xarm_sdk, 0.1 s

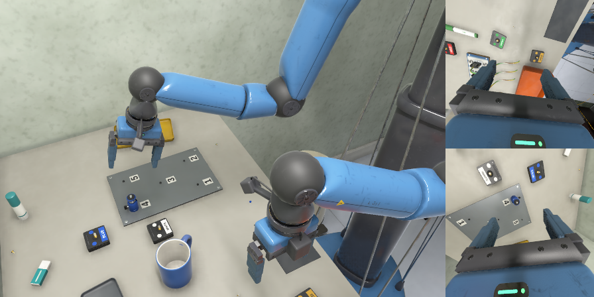R 455 -494 195, 23 -17 -96, 82 -49 28, 94. L 457 -59 233, 0 -1 -100, -95 32 0, 94. Base. Camera 779 92 834, -54 -49 -69, -67 75 0
right.set_servo_cartesian([455.3, -494.0, 195.0, 163.6, 1.8, 58.5])
right.set_gripper_position(850)
left.set_servo_cartesian([457.1, -59.4, 232.7, -179.8, -0.2, -108.9])
left.set_gripper_position(850)
base.move(0.0, 0.0, 0.0)

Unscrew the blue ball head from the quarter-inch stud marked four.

right.set_servo_cartesian([463.2, -503.7, 194.9, 170.1, -1.7, 41.5])
left.set_servo_cartesian([457.1, -59.6, 232.7, -179.8, -0.2, -108.9])
base.move(0.0, -0.1, 0.0)
